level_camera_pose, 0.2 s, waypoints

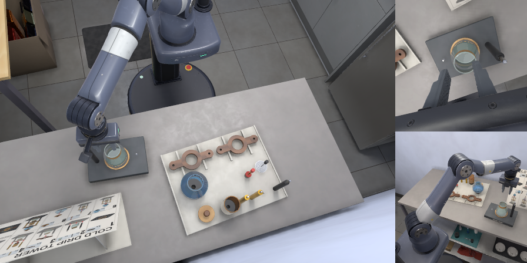R -210 871 287, 2 100 -5, -99 1 -14, 36. Base. Camera 1103, 8 92 37, 100 -9 0
R448718322502600495401501486036 B500500500

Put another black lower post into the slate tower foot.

R459718320504600492402503480036
